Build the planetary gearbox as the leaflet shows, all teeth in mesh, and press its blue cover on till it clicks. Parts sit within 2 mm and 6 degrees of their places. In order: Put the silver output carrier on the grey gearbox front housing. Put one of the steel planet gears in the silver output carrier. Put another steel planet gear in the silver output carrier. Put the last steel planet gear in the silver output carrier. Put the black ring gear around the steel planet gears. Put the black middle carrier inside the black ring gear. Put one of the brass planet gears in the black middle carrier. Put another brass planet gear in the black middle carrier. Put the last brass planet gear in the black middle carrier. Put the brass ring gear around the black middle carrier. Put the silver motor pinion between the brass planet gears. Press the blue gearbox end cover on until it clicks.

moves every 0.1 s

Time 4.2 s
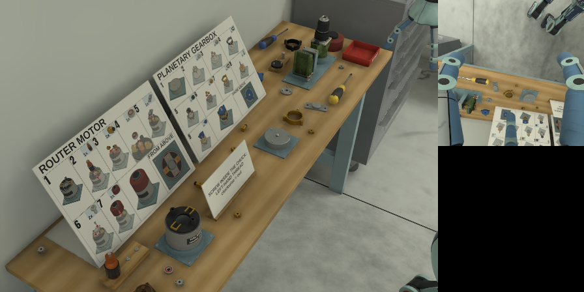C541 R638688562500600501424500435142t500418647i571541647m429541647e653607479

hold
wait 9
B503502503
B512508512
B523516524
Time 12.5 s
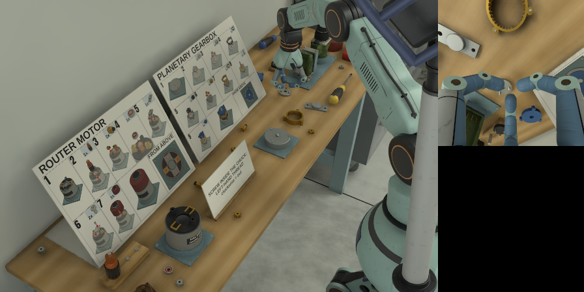C541 R557755615500600501406499534021t500480631i516509631m485509631e582656544

R494499469499504500500t500502502i499499503m501500503
R498500489t500504501i497498501m504498501
Rt500504500i496498500
Rt500505500i496498500m505497500
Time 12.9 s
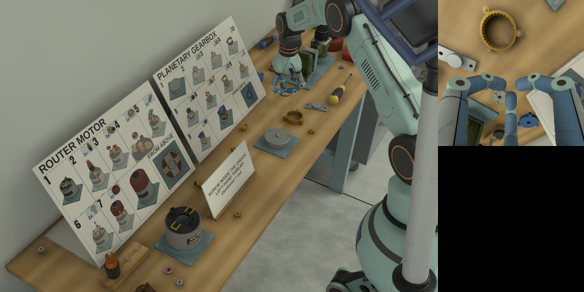C541 R556755610500600500407500536014t500484633i513507633m488507633e581649539

R500500500500500500500t500505500i496498500m505497500
Rt500504500i496498500m505497500
Rt500504500i496498500m505497500
Rt500505500i496498500m505497500
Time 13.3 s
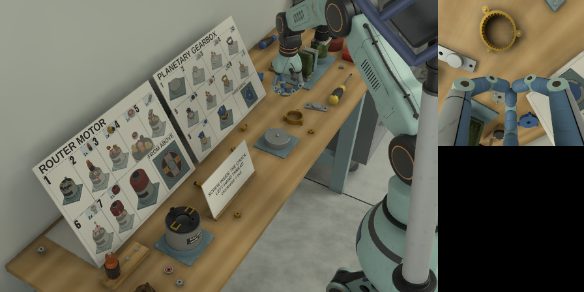C541 R556755610500600500407500536003t500490633i508505633m493504633e581649539

Rt500499500i501500500m499500500
R501496502t500485500i513508500m485509499
R501492506500499500500t500476501i521512501m478513500
R503495518500498500500
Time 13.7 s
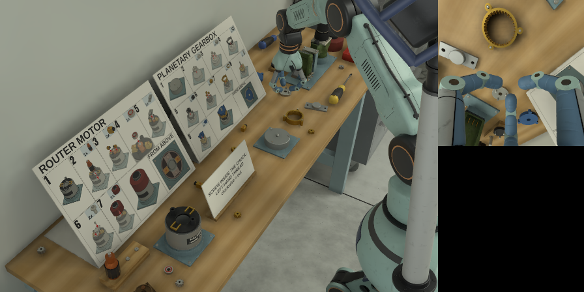C541 R556753611500600500407500535025t500478633i518510633m483510633e581649539

R506504532500497500500i511506501
R508510540500496500500
R508511542500496500500
R506512530500497500500
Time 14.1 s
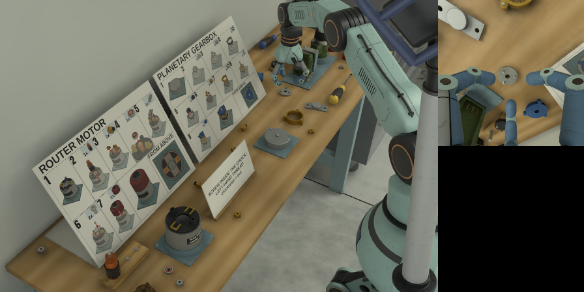C541 R560757628500600499405500530050t500467634i528516634m472516634e584665549

R503514515500498500500
R501510506
R500504502501499500500
hold
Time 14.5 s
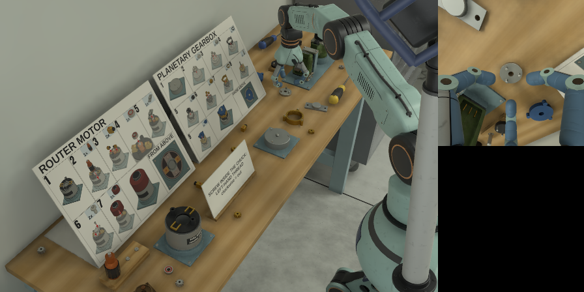C541 R560760631500600500404500528050t500467634i528516634m472516634e584673552

hold
R499506500
R499512500
R500518500
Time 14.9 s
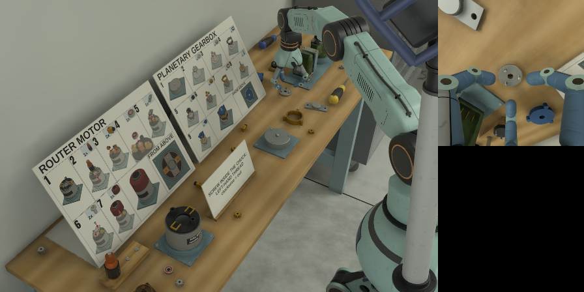C541 R560763631500600500404500528050t500467634i528516634m472516634e584674552

R500520500500499500500
R500518500
R500514500
R500507500
